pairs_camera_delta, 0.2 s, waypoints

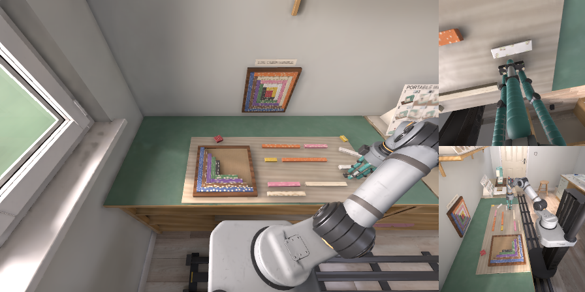R 667 142 772, -1 63 78, 85 -40 34, 32. Base. Head 0 50. Camera 1519, 0 -64 -77

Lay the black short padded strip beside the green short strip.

position x=+0 y=-3 z=-4 grip=-8 | base forward=+0 left=+0 turn_left=+0.0
